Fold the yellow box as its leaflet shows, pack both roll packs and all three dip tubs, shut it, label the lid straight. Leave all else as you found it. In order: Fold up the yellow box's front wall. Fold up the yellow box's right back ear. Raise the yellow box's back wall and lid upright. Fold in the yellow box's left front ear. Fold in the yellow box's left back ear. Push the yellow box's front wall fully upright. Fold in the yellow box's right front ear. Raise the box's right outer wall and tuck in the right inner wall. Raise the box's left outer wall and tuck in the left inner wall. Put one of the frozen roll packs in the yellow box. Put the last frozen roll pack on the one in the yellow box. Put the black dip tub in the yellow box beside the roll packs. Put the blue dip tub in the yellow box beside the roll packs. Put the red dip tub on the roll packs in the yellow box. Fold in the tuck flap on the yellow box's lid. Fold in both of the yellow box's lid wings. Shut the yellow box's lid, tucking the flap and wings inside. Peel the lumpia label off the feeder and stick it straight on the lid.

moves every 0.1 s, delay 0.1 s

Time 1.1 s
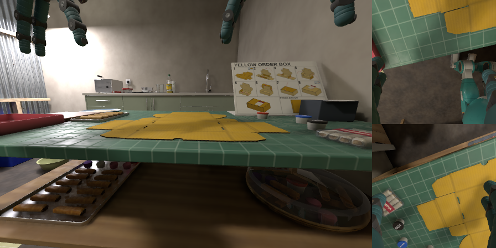C512 R534473308500600500407501537126t500425646i512574647m488574647e596426268 L438473322500600500593500464126t500575645i512426647m488426647e379444287 E521511

hold
E490507
E466523
E438542
E422553
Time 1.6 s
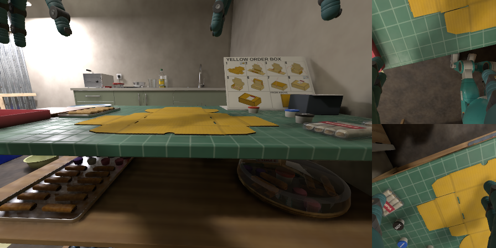C516 R524471312500600500403501525126t500425646i512574647m488574647e590424279 L427471314500600500597500476126t500575645i512426647m488426647e372442272 E515516

E428549
E453532
hold
hold
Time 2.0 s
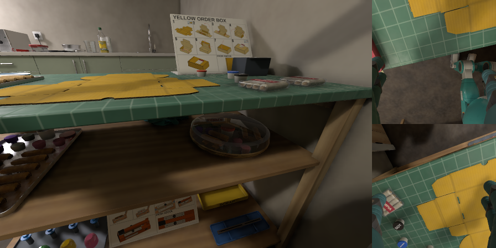C526 R503467316501600500400501501126t500425646i512574647m488574647e574420300 L408467294500600500600500500126t500575645i512426647m488426647e365438240 E501525

hold
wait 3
R500499500 L500499500
R500495500e499505505 L500495500e500498501
R500489499e498508508 L500489499e500493501
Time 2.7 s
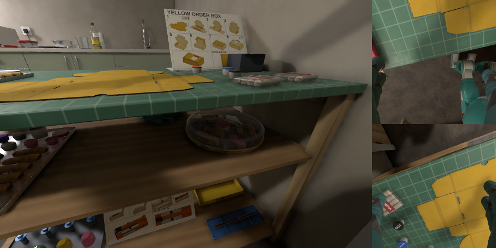C526 R502467316501600500400501500126t500425646i512574647m488574647e574421302 L407467293500600500600500501126t500575645i512426647m488426647e365438239 E500526

R500483499e497504508 L500483500501500500500e500488501
R500477500501500500500e495498506 L500478500e501483502
R500473500e495493503 L500473500e502479501
R500479500e496491502 L500478499e501480500
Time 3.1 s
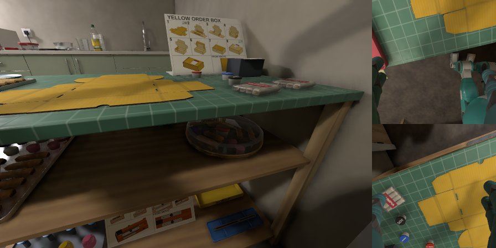C526 R502465315500600501400500500126t500425646i512574647m488574647e572427303 L407465292500600501600500501126t500575645i512426647m488426647e365438239 E500526

R500482500e497489500 L500481499e501481499
R500482500e497488500 L501482500e501480498
R500481500e497488500 L500482500e501479497
R500480499e497487499 L500480500501500500500e501478497
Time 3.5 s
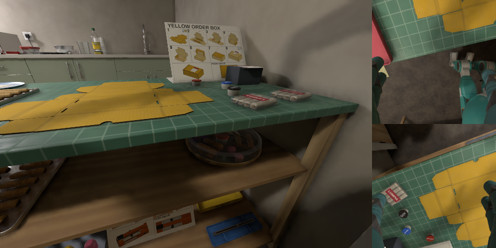C526 R502464314500600501400500500126t500425646i512574647m488574647e571431302 L407464291500600501600500501126t500575645i512426647m488426647e366437237 E500526

R500479499e497486498 L500480500e501477496
R500481500e497486498 L500481500e501476496
R500481500e497485497 L500481500e502475495
R500482500e497486497 L500481500e502474494
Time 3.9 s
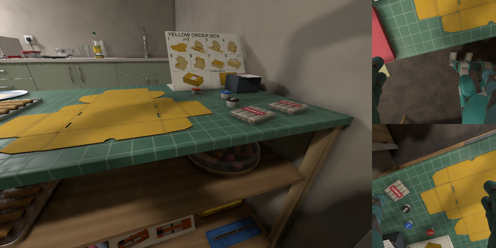C526 R502464313500600501400500500126t500425646i512574647m488574647e569434300 L407465290500600502600500501126t500575645i512426647m488426647e366436234 E500526

R500481500e496487496 L500481500e503471493
R500486501e497489496 L500485500499500500500e503469492
R500494502e498495497 L500493501e503473493
R500501502499500500500e498504500 L500500502499500500500e504485495
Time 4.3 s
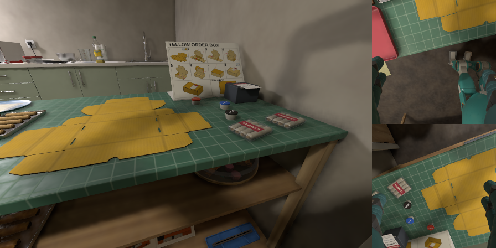C526 R502469311500600501400500500126t500425646i512574647m488574647e568441297 L407469288500600501600500501126t500575645i512426647m488426647e368435230 E500526

R500503501 L500502501e502495498
hold
hold
hold
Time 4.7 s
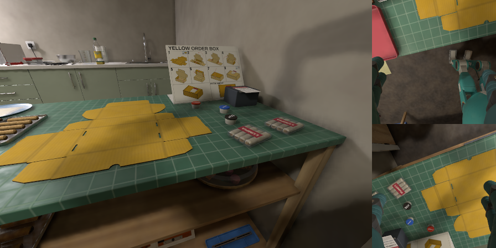C526 R502471311500600500400500500126t500425646i512574647m488574647e568444297 L407471289500600500600500501126t500575645i512426647m488426647e368434229 E500526

hold
L500500501500500499500
L502502501500500497500
L505504501501500495500
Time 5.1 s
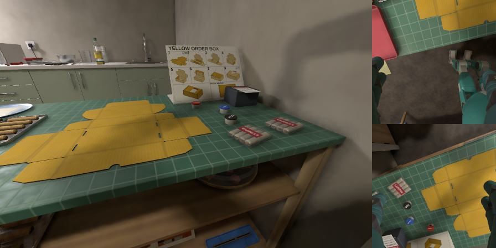C526 R502471311500600500400500500126t500425646i512574647m488574647e568443297 L407471289501600500600499501126t500575645i512426647m488426647e368435229 E500526

L507505501501500493500
L510506501501500490500
L512508502501500487500
L515508504502499484500
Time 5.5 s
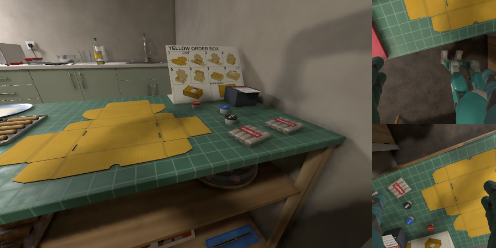C526 R502471311500600500400500500126t500425646i512574647m488574647e568443297 L412474290514599502599486501126t500575645i512426647m488426647e366438227 E500526

L519508505502499482500e492518497
L522507505502498479500
L527505507503498475500
L528503509502497474500
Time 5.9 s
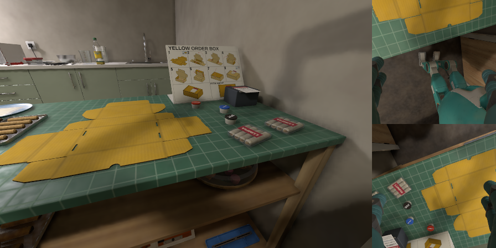C526 R502471311500600500400500500126t500425646i512574647m488574647e568443297 L421477292542591505591458502126t500575645i512426647m488426647e363447225 E500526

L529499511502496472500e493528498
L530495513502495470500e493535500
L530491515502494468500e495535501
Re500499500 L529488517500492467500e497538502
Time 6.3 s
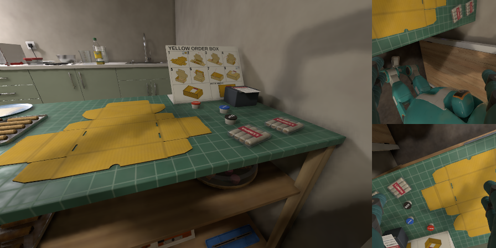C526 R502471311500600500400500500126t500425646i512574647m488574647e568443297 L435475298576564511564423505126t500575645i512426647m488426647e360459225 E500526

L528484520499491465500e499540505
L526482523497490464500e502543508
L524482526494489465500e505541512
L522484529491488464500e508542514
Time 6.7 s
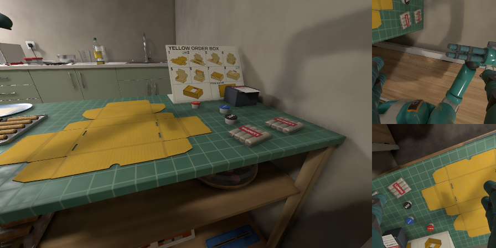C526 R502470311500600500400500500126t500425646i512574647m488574647e568443297 L448467307596518522515402514126t500575645i512426647m488426647e361477229 E500526

L520489532487488465500e511543516
L521495533484489467500e515542520
L525502534480490470500e519540523
L531512534476491474500e524538526
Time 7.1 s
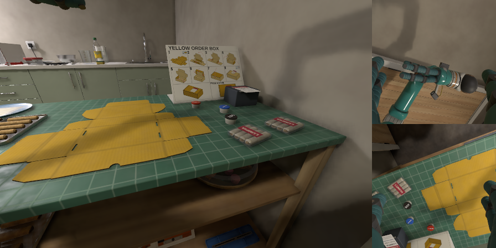C526 R502470311500600500400500500126t500425646i512574647m488574647e568443297 L458462322589476538463413532126t500575645i512426647m488426647e368495239 E500526

L539521530473493478500e527534528
L546530525470496483500
L549535519468498488500
L546536515467497492500
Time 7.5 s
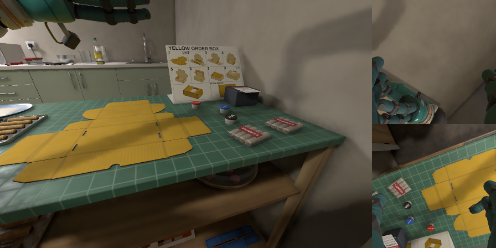C526 R502471311500600500400500500126t500425646i512574647m488574647e568443297 L476472335577471557437449558126t500575645i512426647m488426647e380508252 E500526

L537538512467496496500e523510523
L526538510467495499500e519505520
L519538508467493500500e516500519
L513537505469492501500e514497518
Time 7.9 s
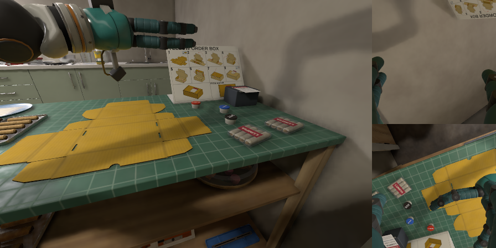C526 R502470311500600500400500500126t500425646i512574647m488574647e568443297 L491490341571499570430487570126t500575645i512426647m488426647e390511261 E500526

L510536500469492502500e513495518
L509534494469492503500e512491520
L508529488468492504500e511483523
L506523482467493505500e509475526
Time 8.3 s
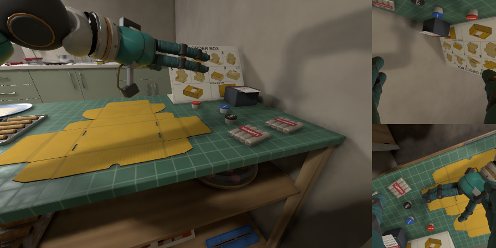C526 R502470311500600500400500500126t500425646i512574647m488574647e568443297 L496506340562535570422517560126t500575645i512426647m488426647e395508270 E500526

L502515478469495506500e506469526
L497509476472495507500e503467523
L493503474475495508500e503465520
L490501474477494509500e503466516
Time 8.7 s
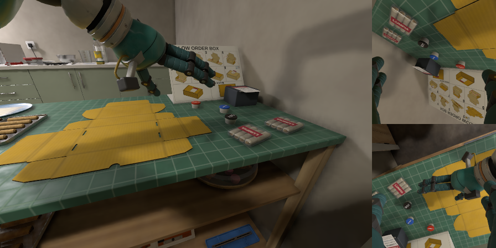C526 R502470311500600500400500500126t500425646i512574647m488574647e568443297 L496513330552568552415533541126t500575645i512426647m488426647e397494279 E500526

L487499474479494510500e503468514
L485497475481494511500e503469512
L483495475483494511500e503472510
L482493477485494511500e502473508
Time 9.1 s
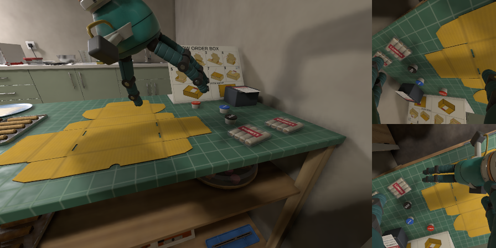C526 R502471311500600500400500500126t500425646i512574647m488574647e568443297 L489513318536587533407530522126t500575645i512426647m488426647e397481284 E500526

L482493478487494511500e502476506
L483491480489494510500e501477504
L483490482490495510500e502479504
L484491484491495510500e502483503
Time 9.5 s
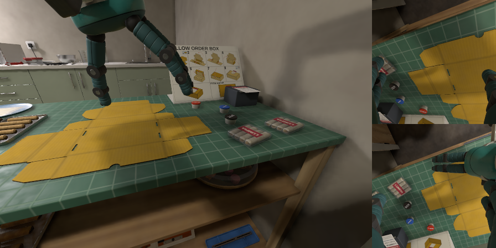C526 R502470311500600500400500500126t500425646i512574647m488574647e568443297 L481510307519597518402518509126t500575645i512426647m488426647e398471286 E500526

L486491486493496508500e502485502
L488492488494497507500e501486501
L489494490495497506500
L492493493497497505500
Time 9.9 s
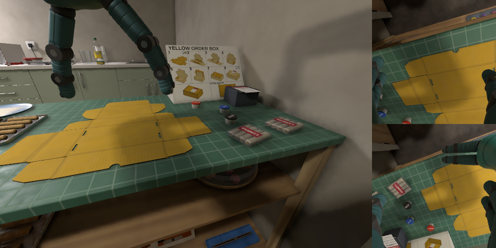C526 R502471311500600500400500500126t500425646i512574647m488574647e568443297 L475506301506599508400506502126t500575645i512426647m488426647e398465287 E500526

L495496495497499503500
L497498497498500502500
hold
L500500500
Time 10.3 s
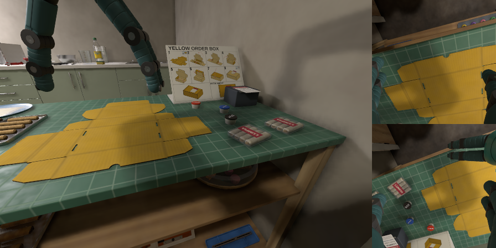C526 R502471311500600500400500500126t500425646i512574647m488574647e568443297 L472505299502600505400502500126t500575645i512426647m488426647e399464287 E500526

hold
hold
B502501504
B508506516
B516514533
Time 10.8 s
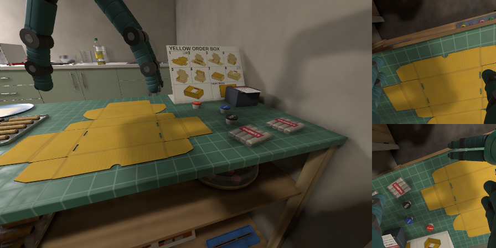C526 R502470311500600500400500500126t500425646i512574647m488574647e567443298 L472505299502600505400502500126t500575645i512426647m488426647e398464288 E500526

B524521549
B529525559
B530526562
B527523556
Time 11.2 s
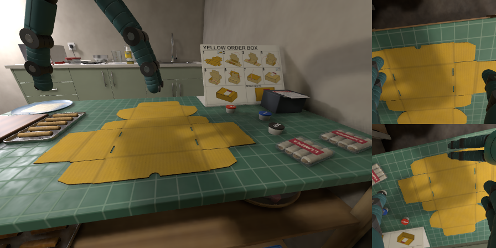C526 R502471311500600500400500500126t500425646i512574647m488574647e568443297 L472505299502600505400502500126t500575645i512426647m488426647e399464286 E500526

B522519546
B514512531
B505505513
hold
